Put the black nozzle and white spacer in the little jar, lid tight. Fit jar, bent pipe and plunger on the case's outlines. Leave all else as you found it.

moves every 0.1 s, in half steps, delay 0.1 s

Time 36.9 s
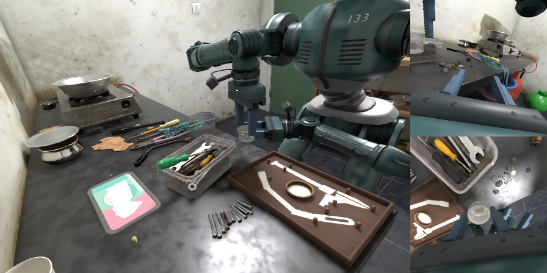C526 R525560379501600501465499594051e496517446 L526575414402501518518500598062e622576342

R551502389498498500500 L508498503500508502500
R548504397496498500500
R543510406
R534516421
R528520434498498502500
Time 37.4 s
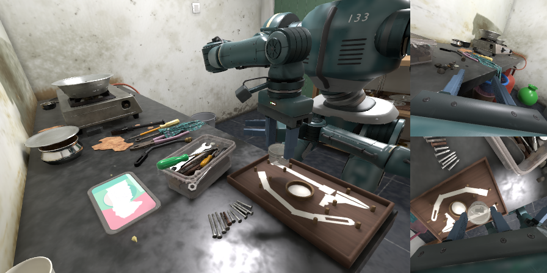C526 R538561350500600500464500593051e511515419 L528574415403500525525500597062e623574339

R520520451
R516516466
R508510481 L500500500
R503504492
hold
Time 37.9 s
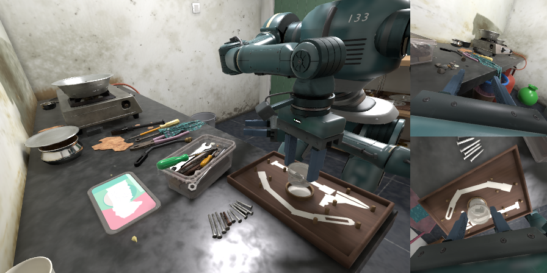C526 R544566338500600500463500593051e522516410 L528574415403500525525500597062e623574339

R500500500
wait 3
R500502500
hold
R500506498500500498500
R502510498
